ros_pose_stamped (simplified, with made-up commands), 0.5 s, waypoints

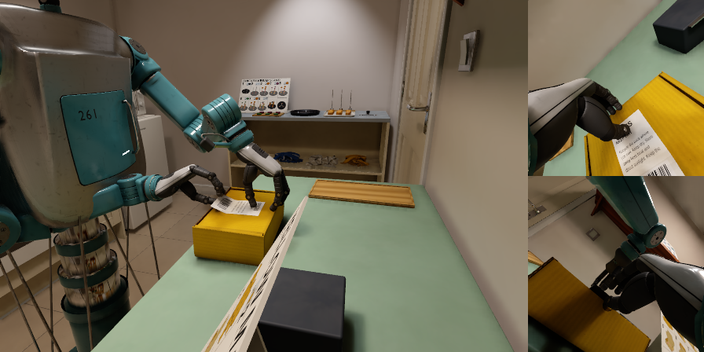R 386 21 888, 86 -5 -50, 50 0 87, 15, tips 15 32 124, 21 61 125, 4 62 125. L 502 15 878, -6 -1 -100, -100 2 6, 32, tips 15 -24 124, 22 -70 126, 4 -72 126. Base. Camera 639 -614 1162, -20 93 -32, 98 20 -3
right_pose: {position: {x: 0.3863, y: 0.0211, z: 0.8875}, orientation: {x: 0.622, y: 0.602, z: 0.338, w: 0.369}}
right_gripper: {position: 0.0145}
right_thumb: {thumb_x: 0.0149, thumb_y: 0.0323, thumb_z: 0.1240}
right_index: {index_x: 0.0213, index_y: 0.0615, index_z: 0.1253}
right_middle: {middle_x: 0.0039, middle_y: 0.0622, middle_z: 0.1253}
left_pose: {position: {x: 0.5017, y: 0.0151, z: 0.8780}, orientation: {x: 0.699, y: -0.714, z: -0.019, w: 0.025}}
left_gripper: {position: 0.0324}
left_thumb: {thumb_x: 0.0151, thumb_y: -0.0238, thumb_z: 0.1244}
left_index: {index_x: 0.0217, index_y: -0.0703, index_z: 0.1257}
left_middle: {middle_x: 0.0038, middle_y: -0.0721, middle_z: 0.1255}
base: {forward: 0.0000, left: 0.0000, turn_left: 0.000}

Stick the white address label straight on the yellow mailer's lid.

right_pose: {position: {x: 0.3887, y: 0.0210, z: 0.8863}, orientation: {x: 0.622, y: 0.603, z: 0.337, w: 0.369}}
right_gripper: {position: 0.0176}
right_thumb: {thumb_x: 0.0149, thumb_y: 0.0297, thumb_z: 0.1247}
right_index: {index_x: 0.0213, index_y: 0.0614, index_z: 0.1254}
right_middle: {middle_x: 0.0039, middle_y: 0.0622, middle_z: 0.1252}
left_pose: {position: {x: 0.5006, y: 0.0196, z: 0.8809}, orientation: {x: 0.701, y: -0.712, z: -0.035, w: 0.033}}
left_gripper: {position: 0.0386}
left_thumb: {thumb_x: 0.0152, thumb_y: -0.0245, thumb_z: 0.1243}
left_index: {index_x: 0.0207, index_y: -0.0824, index_z: 0.1267}
left_middle: {middle_x: 0.0047, middle_y: -0.0732, middle_z: 0.1275}
base: {forward: -0.0002, left: -0.0001, turn_left: 0.000}
